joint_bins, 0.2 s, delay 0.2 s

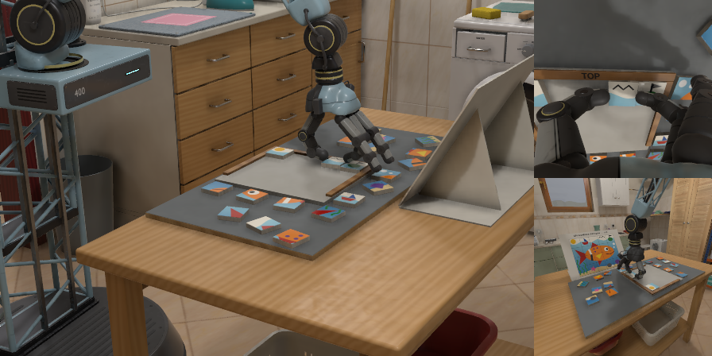R joints -15 41 -4 107 3 27 17, 712 138 34, 9 0 -100, 99 -12 8, 39, tips 0 -33 158, 30 113 166, 0 30 160, -30 114 166. Torso joints 492. Camera 1407 -1544 667, -43 83 -35, 89 45 -3

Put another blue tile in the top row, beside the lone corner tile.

129 125 128 128 127 131 126 78 128 126 128 128 134 123 128 130 128 128 134 123 128
